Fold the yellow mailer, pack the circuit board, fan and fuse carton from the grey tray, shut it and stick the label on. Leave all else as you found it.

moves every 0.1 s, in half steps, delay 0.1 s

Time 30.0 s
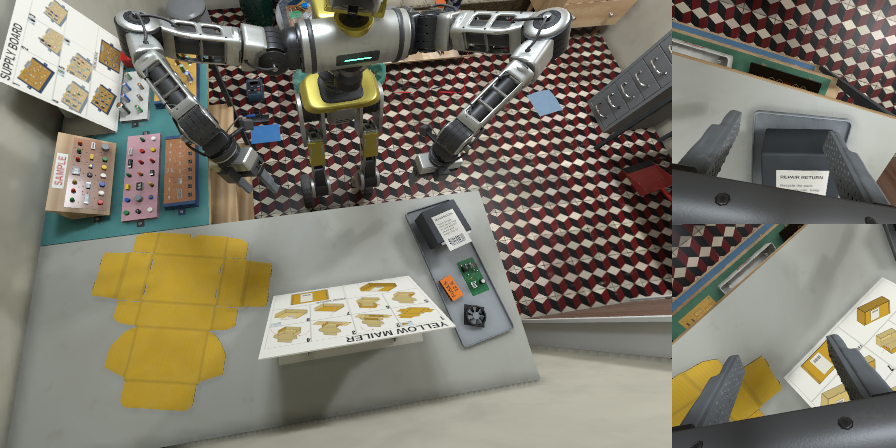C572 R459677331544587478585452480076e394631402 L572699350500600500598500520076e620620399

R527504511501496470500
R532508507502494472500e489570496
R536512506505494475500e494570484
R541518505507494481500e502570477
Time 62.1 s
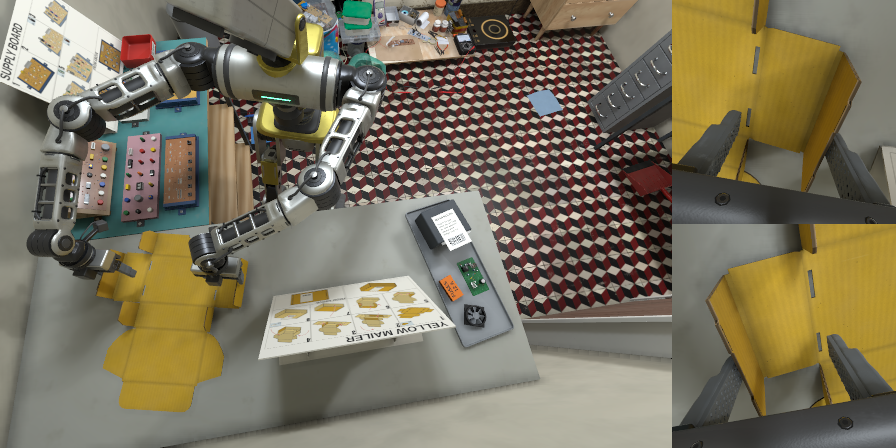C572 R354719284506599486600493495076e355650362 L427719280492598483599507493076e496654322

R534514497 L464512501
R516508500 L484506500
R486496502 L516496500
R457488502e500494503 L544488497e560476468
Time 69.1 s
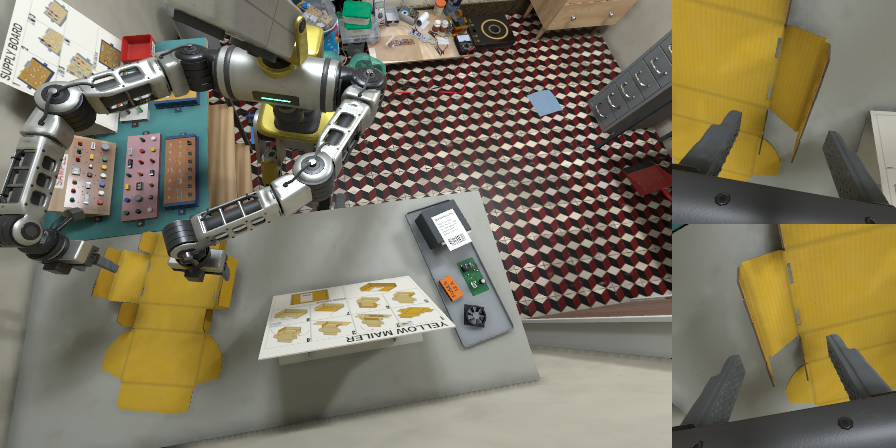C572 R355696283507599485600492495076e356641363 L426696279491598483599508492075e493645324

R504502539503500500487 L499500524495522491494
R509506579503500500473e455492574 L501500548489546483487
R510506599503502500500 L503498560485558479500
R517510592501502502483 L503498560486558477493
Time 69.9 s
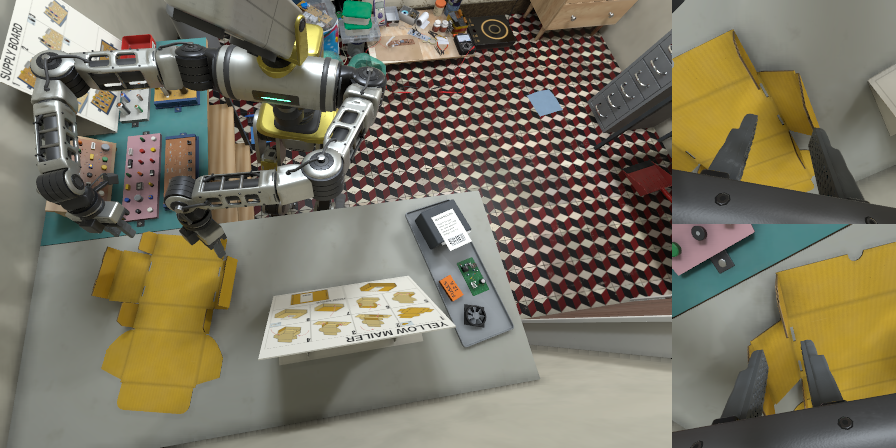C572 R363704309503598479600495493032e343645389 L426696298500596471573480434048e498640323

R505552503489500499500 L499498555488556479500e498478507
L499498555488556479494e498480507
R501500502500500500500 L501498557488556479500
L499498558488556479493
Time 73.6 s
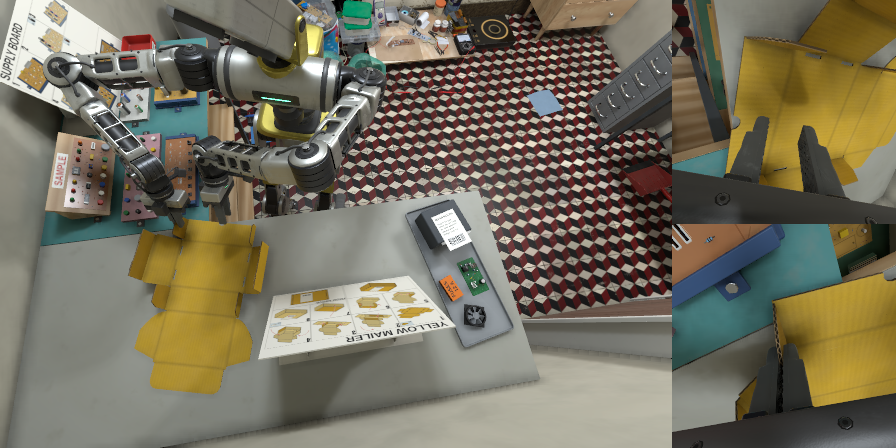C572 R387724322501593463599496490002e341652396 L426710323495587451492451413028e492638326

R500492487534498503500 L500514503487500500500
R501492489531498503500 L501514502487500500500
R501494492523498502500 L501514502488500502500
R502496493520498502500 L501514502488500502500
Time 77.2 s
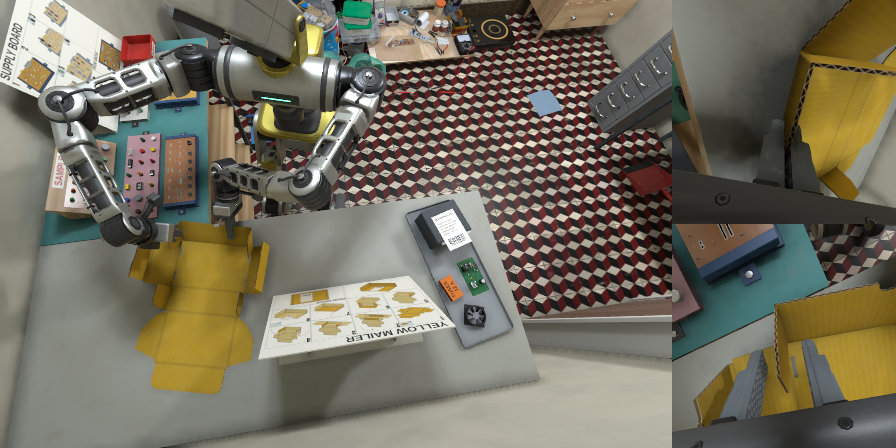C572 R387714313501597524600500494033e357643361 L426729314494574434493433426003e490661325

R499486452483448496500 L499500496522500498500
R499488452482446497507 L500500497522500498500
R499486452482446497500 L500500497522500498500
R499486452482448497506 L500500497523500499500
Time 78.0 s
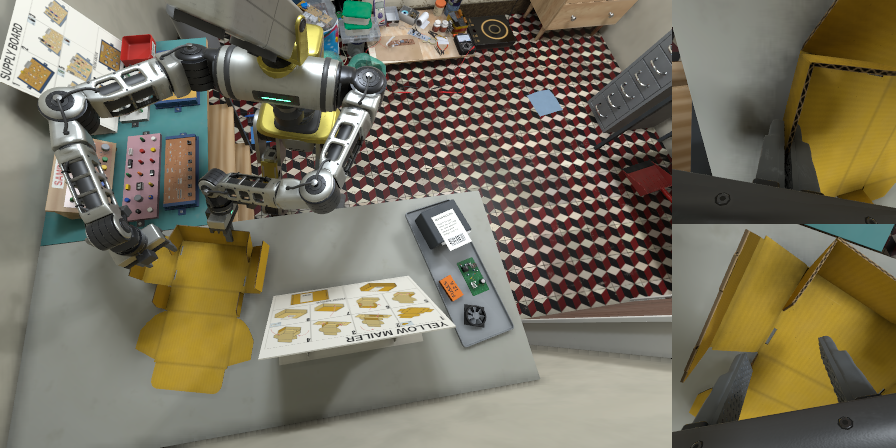C572 R386707293499600498575503566062e358642360 L425728312496591459491459409003e496661322

R489506444494444502500 L500500494523500499500
R485508442495444504509 L499500496523500499500
R484510440495444504500 L499502496522500498500
R484512443495446507506 L499502496520500499500
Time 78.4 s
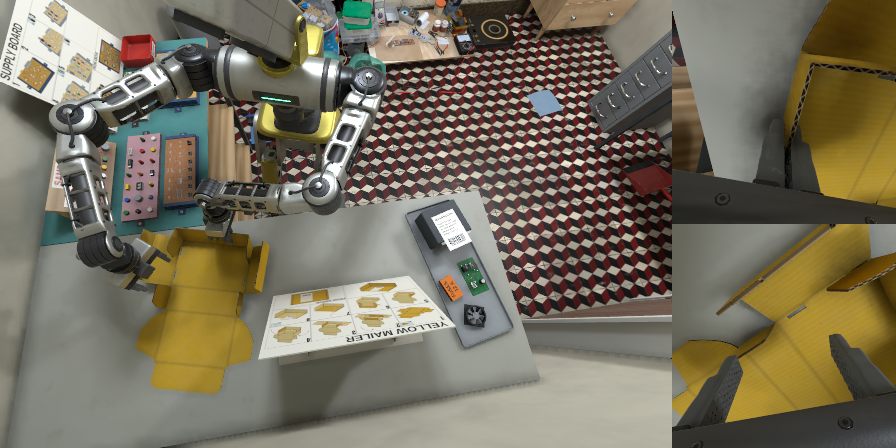C572 R384709280499600493542507590080e363645354 L425727311498596473491473404003e498662322

R486524449497452505500 L502502496522500498500
R489532459497460503500e532518470 L502502496523500499500
R494524477497476503500e518508485 L500502494527500498500
Re503502497 L499502496527500498500
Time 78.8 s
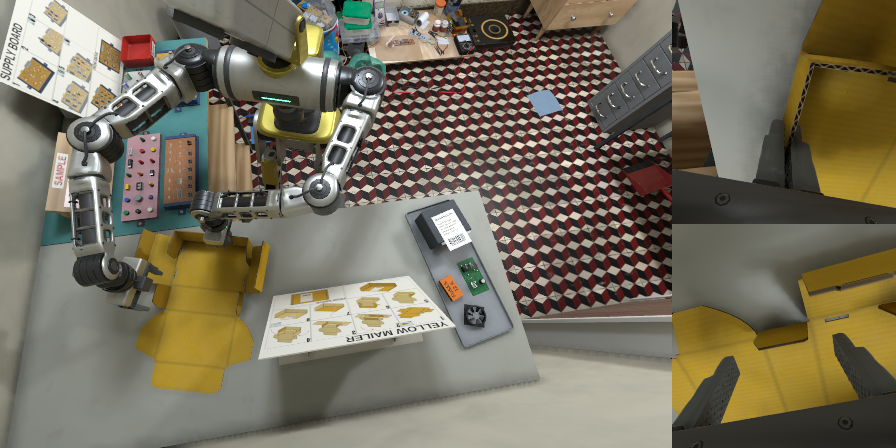C572 R381714270499600490511510599086e370649347 L425727310499599489490489401003e497664322

R499500498 L500502497518500500500
hold
hold
L498504501
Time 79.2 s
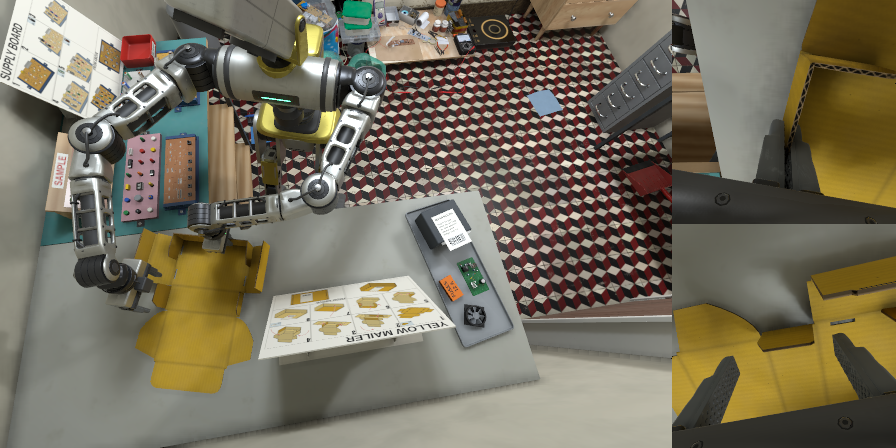C572 R381714270499599490509510599086e371650346 L425727309500600500490500401003e496665323

hold
R500508500
R501544502504502499500 L500510500
R502576506507502499500 L500516500
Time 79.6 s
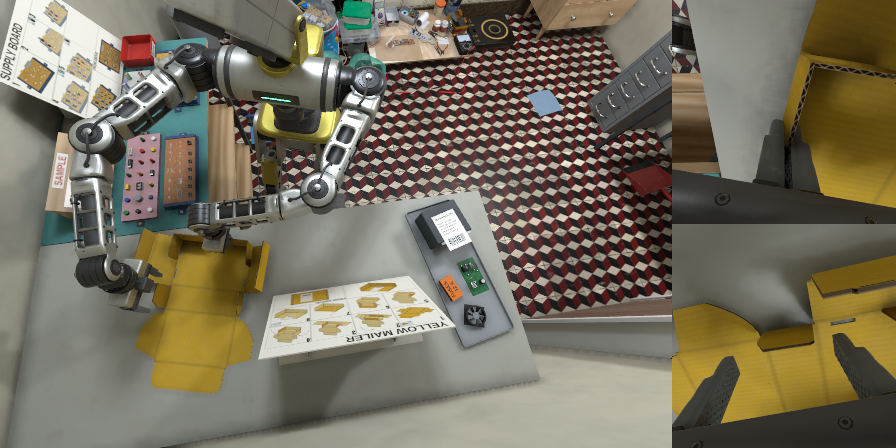C572 R381716270499599490509510599086e371650346 L425727309500600499490500400003e496665323

R505564512 L499518498503498500500
R503530516502500499500
R499506517502500499500 L499518498500496500500
R500500518504500499500
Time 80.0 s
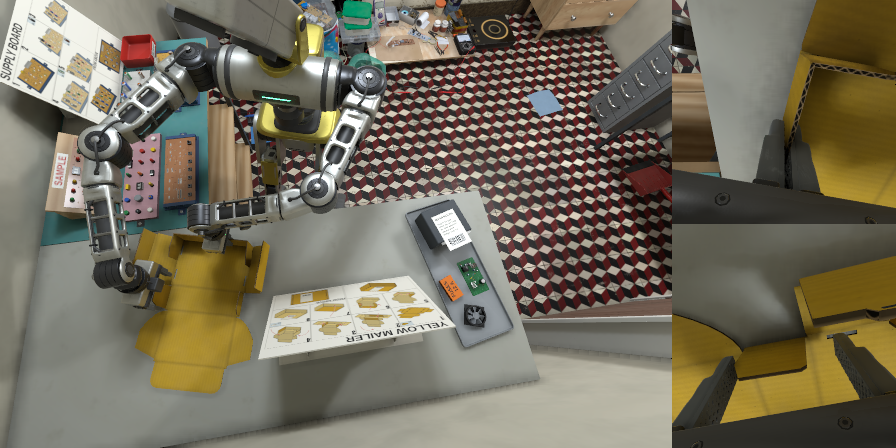C572 R382726272499600492510508599087e372655346 L425727309500600500490500400003e495665323

R502496522507500499500 L499518496
R502494522510500499500 L499518496500494500500
R501488523510500499500
R501486526510500499500
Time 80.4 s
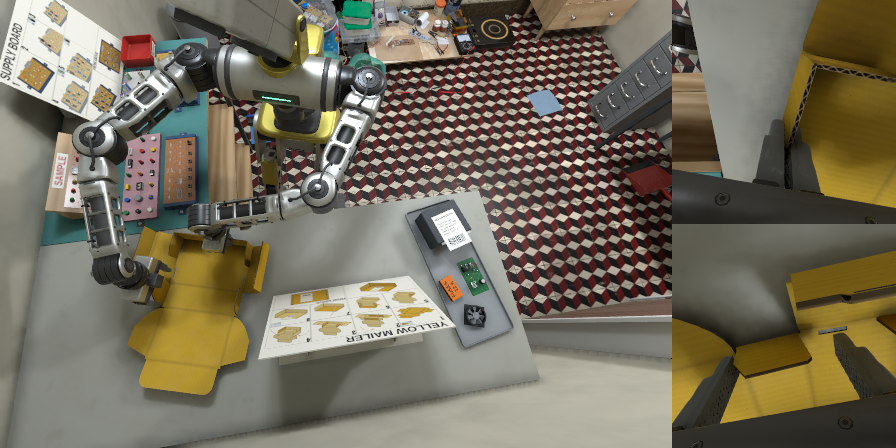C572 R382723275499600494510506599087e369654348 L425727310500600501490501401003e496666323

R502486530510500499500
R503486531512500498497e491484508
R501488533513500497500e492484506
R501482526509500498493
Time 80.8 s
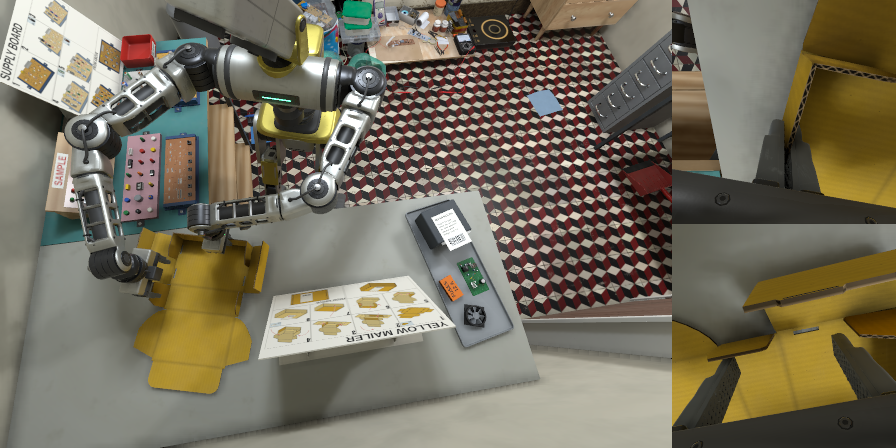C572 R382720281500600500510500599084e367651350 L425727309499600500491500400003e495666323

R502484524507500499500
R502488524503500500492
R504494523
R505498525
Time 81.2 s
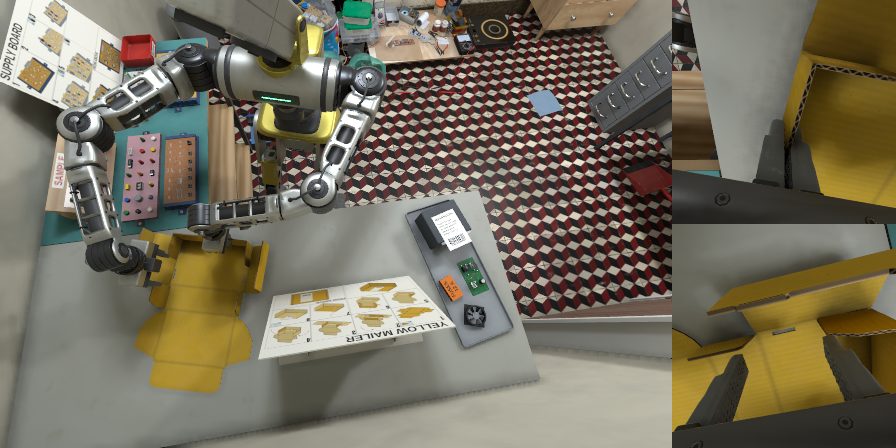C572 R383716287500600503510497599069e364649353 L425727309499600500491500400003e495666323

R505504525502500499500
R503506526
R504508523
R504508520
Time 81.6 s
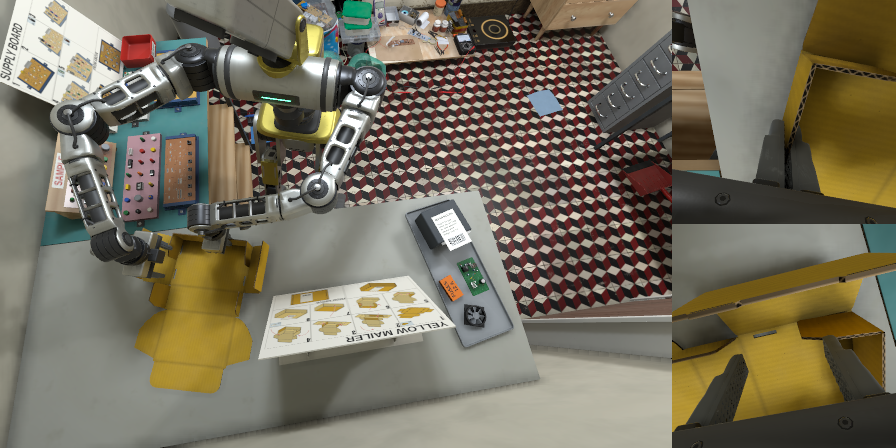C572 R384717293500600503510497599069e360648357 L425727309499600500491500400003e495666323

R502510514
R501508510
R501510507498500501500
R500512506496500501500
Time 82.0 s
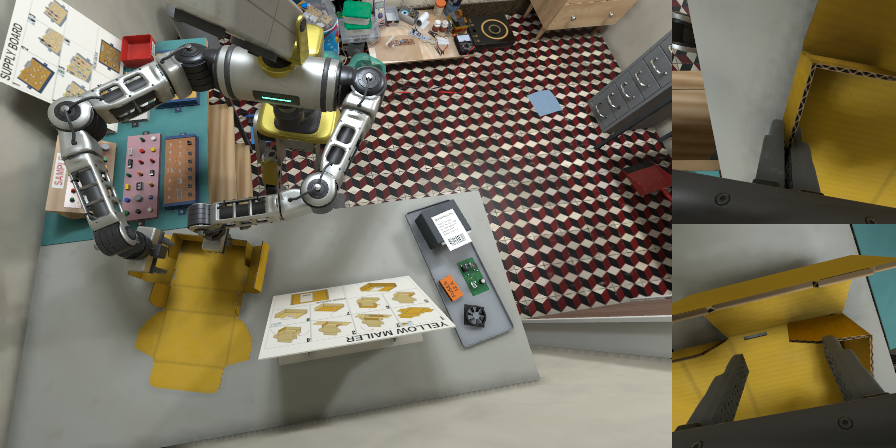C572 R385717295500600502510498599069e358648359 L425727309499600500491500400003e495666323

R500514506497500500500
hold
hold
R494490490497500500507
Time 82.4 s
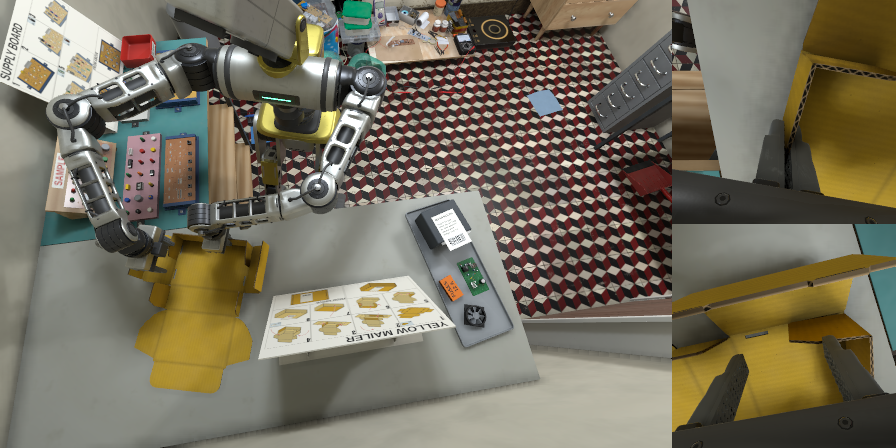C572 R385717295500600499510501600068e357648360 L425727309499600500491500400003e495666323

R486472470494500500513e506486495
R481474437490502501500e522486476
R479494413491502502504
R478506401491500502500
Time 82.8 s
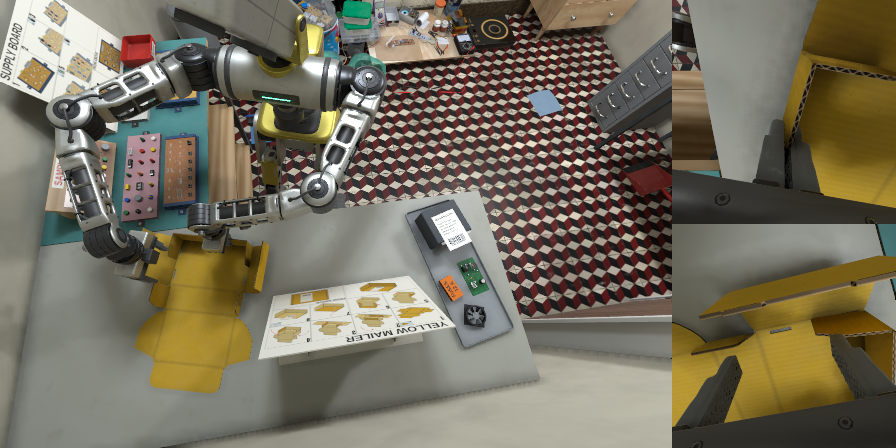C572 R382713286499600495511505599085e359646358 L425727309499600500491500400003e495666323

R478508409490500501500
R487506443
R495504478
hold
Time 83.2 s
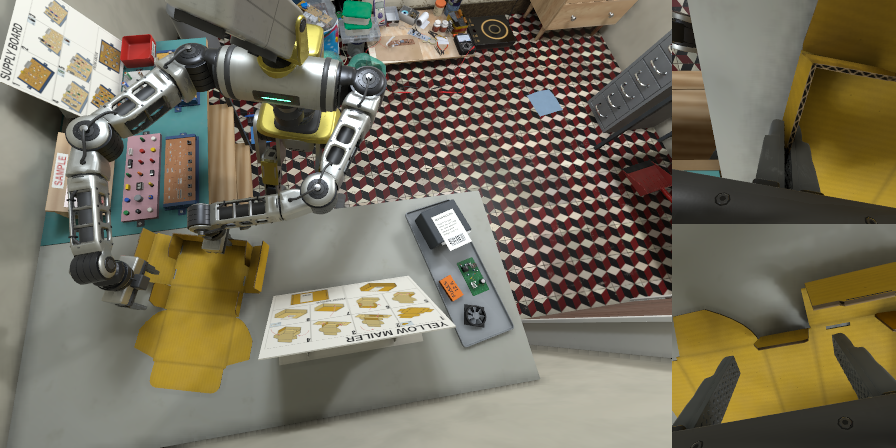C572 R379714271499599490511510599085e369650348 L425727309499600500491500400003e495666323

hold
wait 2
R497502497
R498504494
hold
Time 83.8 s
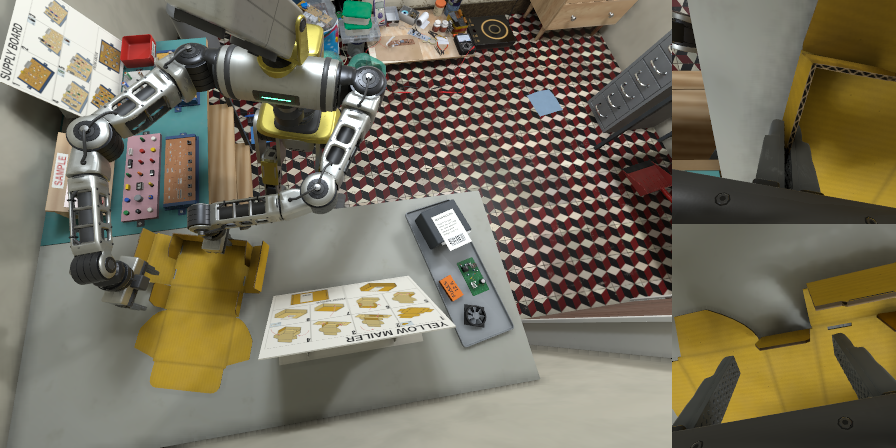C572 R378714271499599490511510599085e369650348 L425727309499600500491500400003e495666323

hold
hold
R502544499504500499500
R506582500507500499500
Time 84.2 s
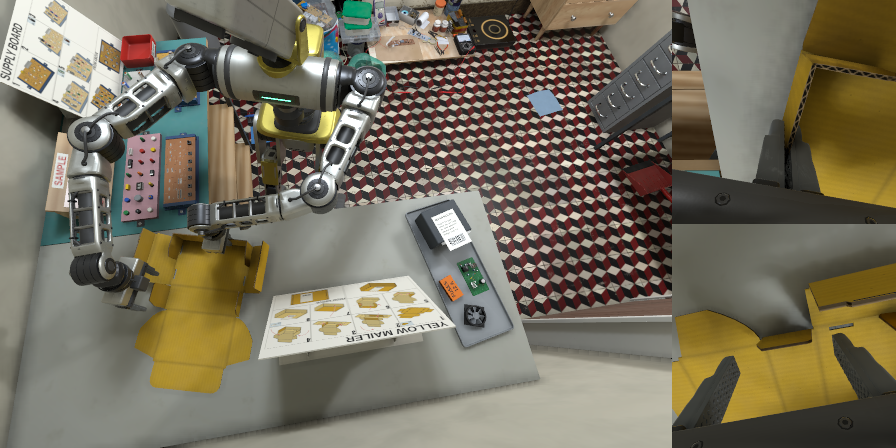C572 R379714271499599490511510599085e370650347 L425727309499600500491500400003e495666323

R505570506
R503528513e494502505 Le498506501
R500502513502500499500
R500494513504500499500
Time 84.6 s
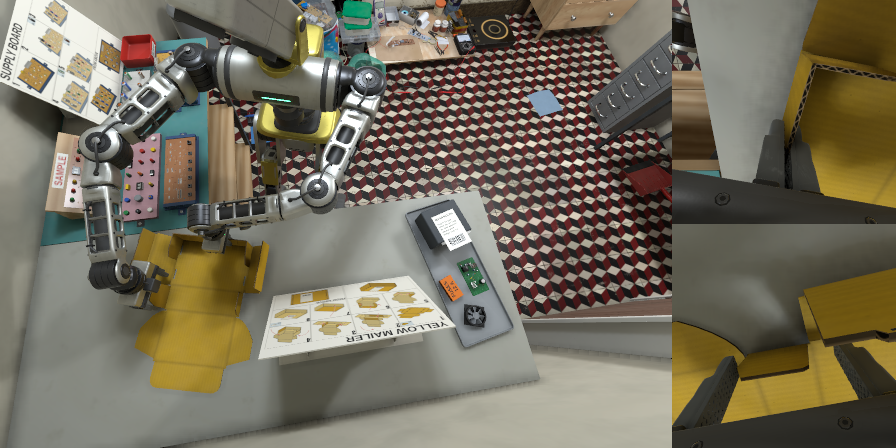C572 R380726272499600492511508599086e371656346 L425727309499600500491500400003e495666323

R500490516506500500500
R500486516507500499500
R501488520509500498500
R501488520507500499500
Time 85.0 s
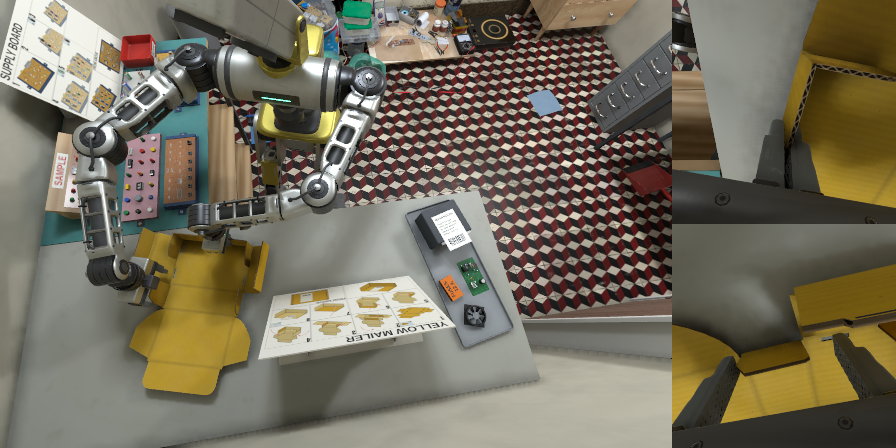C572 R380723274499600494511506599086e370654347 L425727310499600500490500400003e496665323

R500494516
R499502508506500500500
hold
hold
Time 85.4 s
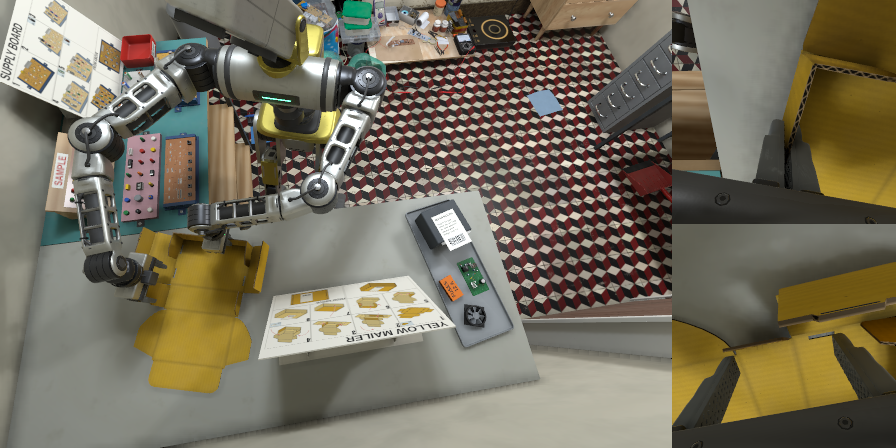C572 R380721277499600497511503599085e368652348 L425727310499600500491500400003e496666323

R497478497494504500494
R495458497487510500484
R491466495490522501500
R489488491497530497491
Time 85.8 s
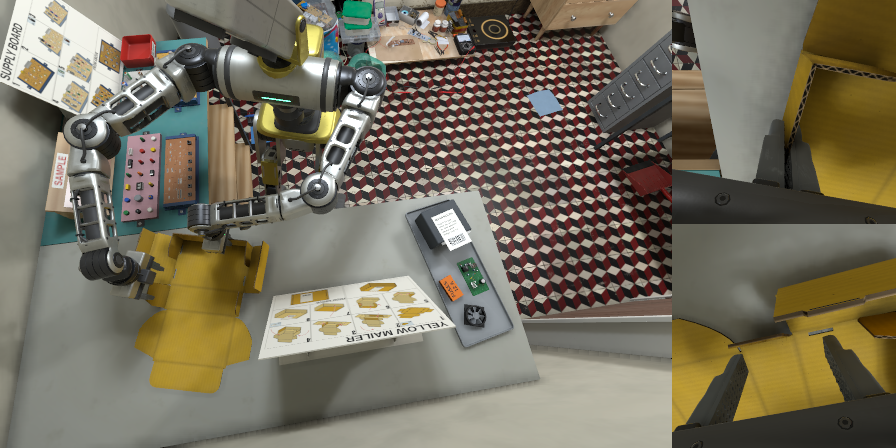C572 R380716277499600493514507599069e366650350 L425727309499600500491500400003e496665323

R489498491499534496500
R488500492500534497490
R486498493500534497500e506494492
R489500491500534497490
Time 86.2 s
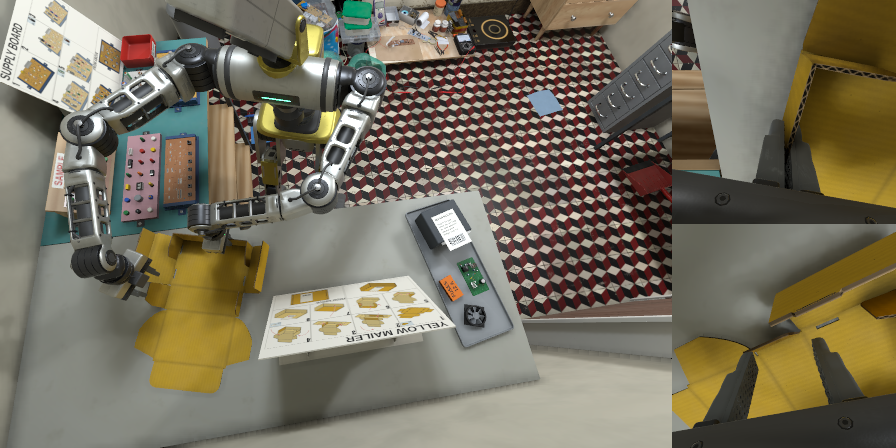C572 R377714276499600491538509592050e366650351 L425727309499600500491500400003e496665323

R489500491500534497500
R489502493500534497490
R489502493499534496500
R489502493499534496489
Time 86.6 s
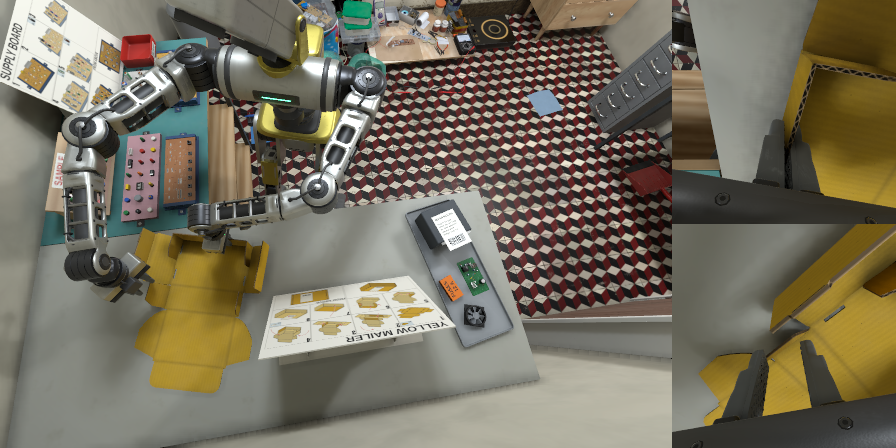C572 R375714274499600492560507580030e367649349 L425727309499600500491500400003e496665323

R488502492500536497500
R491504492500536497494
R491506495500534497500
R491506495500534497495
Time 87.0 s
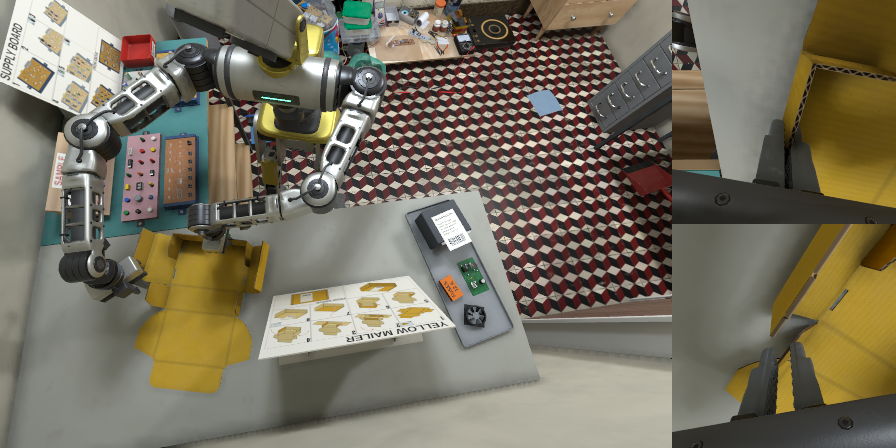C572 R373714273499600491579506561013e368650349 L425727309499600500491500400003e496665323

R492506494500536497500e506498498
R493506495500536497493e505498496
R492506496500534497500e503500497
R492508496500534497500e503502497
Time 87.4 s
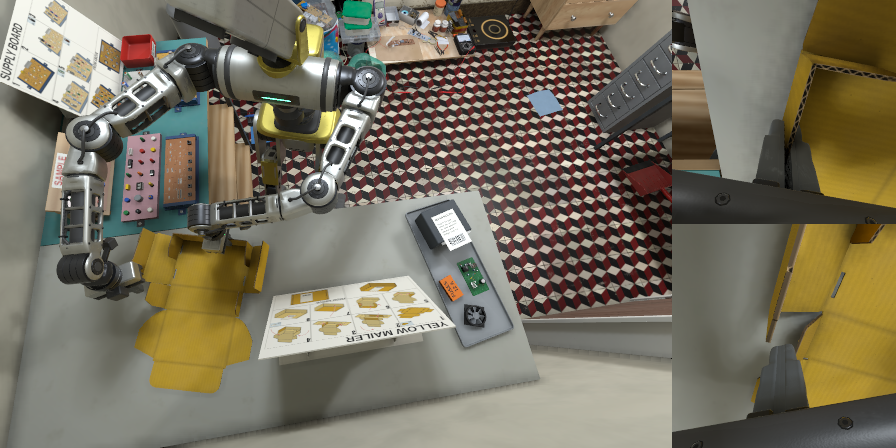C572 R371715272499600491593504538000e369650348 L425727309499600500491500400003e496665323

R493510495500534497500e504502499
R496512495500532497500
R495514497500530497500
R497514497500530497500
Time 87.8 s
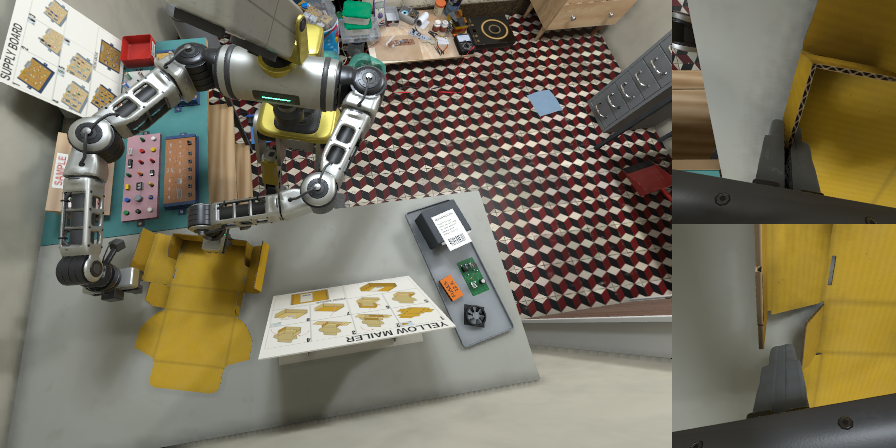C572 R370716272499600492599502513000e370651347 L425727309499600500491500400003e496665323

R497512497499530498500
R497514497499528498500
R499520498500518497500
R507524496 L503520495
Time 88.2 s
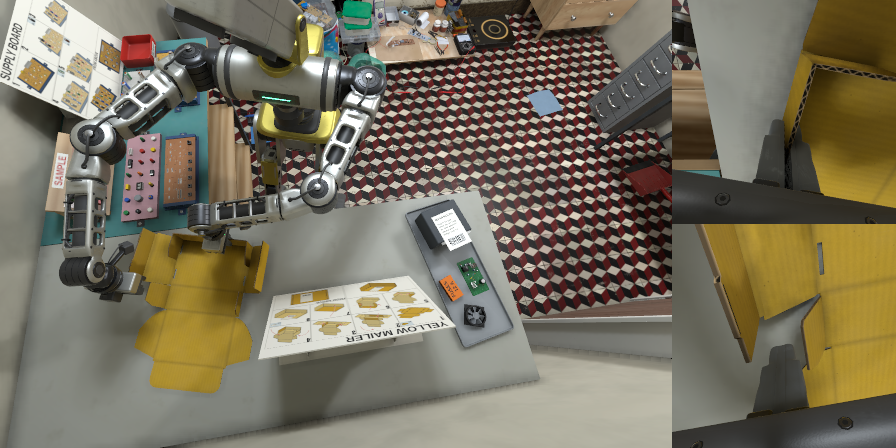C572 R370719271499600491600501491000e370652347 L425727309499600500491500400003e496665323

R527518495 L503522495
R546508493 L502524496
R555506491 L502526496
R555510491e519492489 L503528497
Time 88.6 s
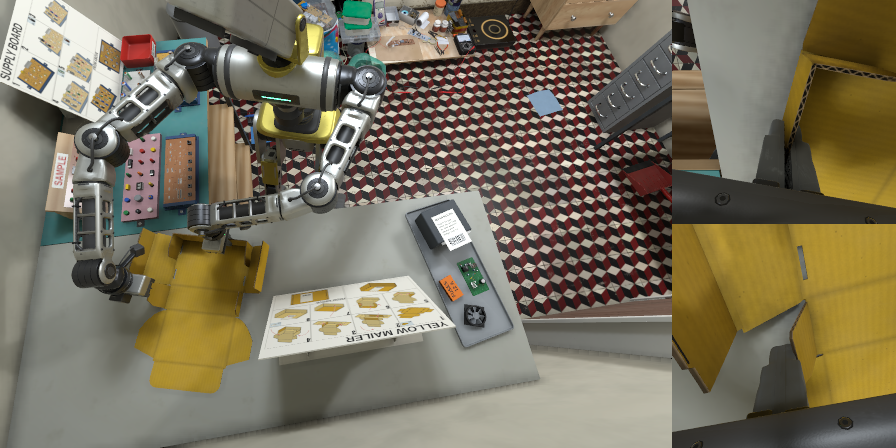C572 R375722271499600491599500488000e371654346 L425727309499600500491500400003e495665323

R549520493
R539528494
R529538494
R520542493
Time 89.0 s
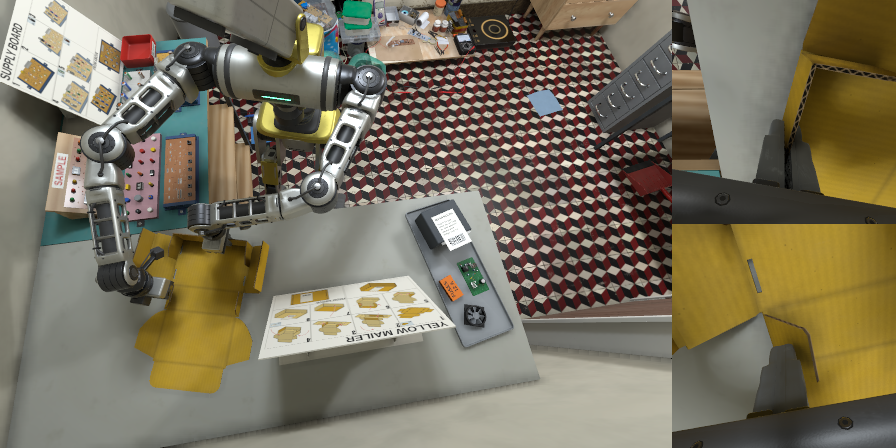C572 R386725270499600491599500488000e375654343 L425727309499600500491500400003e495665323

R512536495
R503528497
R500518497
R499506498
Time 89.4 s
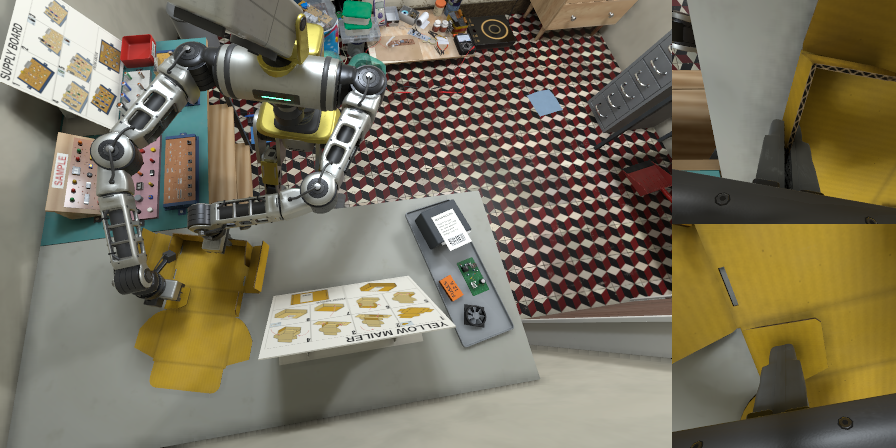C572 R389732269499600491599500488000e378658342 L425727309499600500491500400003e495665323

R496488498
R489466499
R476448499
R463446502
